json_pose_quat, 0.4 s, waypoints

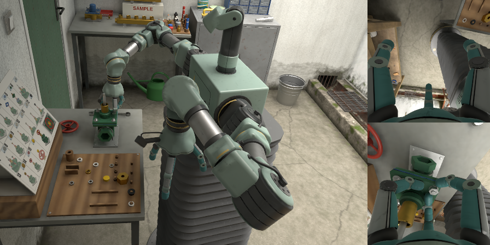R 361 -406 109, 10 7 -99, -90 43 -6, 27, tips 0 -19 132, 23 11 135, -17 9 132. L 277 296 367, 0 0 -100, 50 -87 0, 142, tips 0 82 147, 71 -41 147, -71 -41 147. Base. Camera 487 890 967, -29 -77 -57, -95 29 9
{"right": {"position": [0.361, -0.406, 0.109], "rotation": [0.059, -0.534, 0.844, 0.004], "gripper": 0.027, "thumb": [0.000, -0.019, 0.132], "index": [0.023, 0.011, 0.135], "middle": [-0.017, 0.009, 0.132]}, "left": {"position": [0.277, 0.296, 0.367], "rotation": [0.001, -0.967, -0.256, -0.001], "gripper": 0.142, "thumb": [0.000, 0.082, 0.147], "index": [0.071, -0.041, 0.147], "middle": [-0.071, -0.041, 0.147]}, "base": [0.000, 0.000, 0.000]}

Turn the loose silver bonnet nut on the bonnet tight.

{"right": {"position": [0.336, -0.392, 0.110], "rotation": [0.060, -0.532, 0.845, 0.002], "gripper": 0.014, "thumb": [0.000, -0.020, 0.133], "index": [0.009, 0.010, 0.128], "middle": [-0.017, 0.009, 0.133]}, "left": {"position": [0.278, 0.297, 0.366], "rotation": [0.000, -0.967, -0.256, 0.000]}}
